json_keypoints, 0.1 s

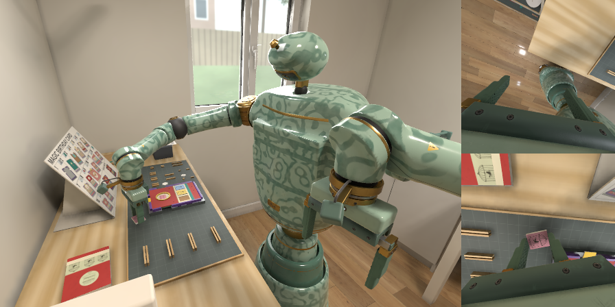R 562 -239 57, 1 0 -100, 14 -99 0, 40. L 336 320 250, -1 0 -100, -1 -100 0, 110. Base. Camera 651 454 555, -52 -76 -39, -83 56 1
{"right": {"points": [560.7, -239.2, 176.6, 557.6, -209.7, 56.5, 565.9, -268.7, 56.6]}, "left": {"points": [337.1, 320.1, 369.8, 335.4, 254.6, 250.0, 336.5, 384.6, 249.5]}, "base": [0.0, 0.0, 0.000]}

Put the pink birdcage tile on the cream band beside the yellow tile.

{"right": {"points": [536.3, -243.9, 188.7, 528.8, -218.0, 68.3, 544.5, -273.2, 69.1]}, "left": {"points": [336.9, 319.8, 369.9, 335.3, 254.5, 250.1, 336.3, 384.5, 249.7]}}
